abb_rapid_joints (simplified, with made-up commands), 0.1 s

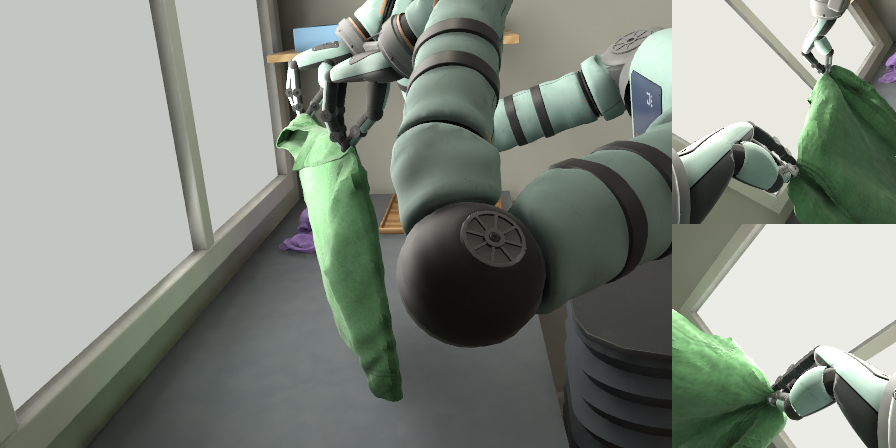R joints 71 18 -16 106 70 -130 76, 562 -48 1163, 30 8 -95, 92 26 31, 0, tips 13 29 104, 18 40 105, 3 37 105. L joints 63 59 -15 138 103 -126 101, 436 169 1162, 30 -7 -95, -92 23 -31, 0, tips 14 -34 103, 18 -44 104, 4 -34 103. Torso joints 251. Base. Camera 253 803 1290, 29 -90 -32, -96 -27 -9
T_ROB_R: MoveAbsJ [70.6,18.1,-15.7,105.7,69.6,-130.1,76.2], v10, fine, tool0;
T_ROB_R: g_MoveTo 0.0;
T_ROB_R: Set_thumb [13.5,29.0,103.6];
T_ROB_R: Set_index [17.6,39.7,104.6];
T_ROB_R: Set_middle [3.5,36.5,104.8];
T_ROB_L: MoveAbsJ [63.4,59.1,-15.2,138.5,102.7,-126.1,100.5], v10, fine, tool0;
T_ROB_L: g_MoveTo 0.0;
T_ROB_L: Set_thumb [14.5,-33.6,102.9];
T_ROB_L: Set_index [17.8,-44.1,104.4];
T_ROB_L: Set_middle [3.9,-33.5,103.2];
Set_torso [250.6];
Set_base [0.0,0.0,0.0];

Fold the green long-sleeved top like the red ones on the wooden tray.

T_ROB_R: MoveAbsJ [70.3,18.3,-15.4,106.3,70.0,-130.4,76.3], v30, fine, tool0;
T_ROB_R: Set_thumb [18.3,64.9,82.7];
T_ROB_R: Set_index [14.6,15.8,89.5];
T_ROB_R: Set_middle [5.3,25.2,97.1];
T_ROB_L: MoveAbsJ [64.3,59.1,-16.0,138.6,103.0,-126.5,101.5], v40, fine, tool0;
T_ROB_L: Set_thumb [18.7,-66.6,81.9];
T_ROB_L: Set_index [15.8,-21.4,91.3];
T_ROB_L: Set_middle [5.3,-24.6,96.7];
Set_base [-2.3,-7.1,0.8];
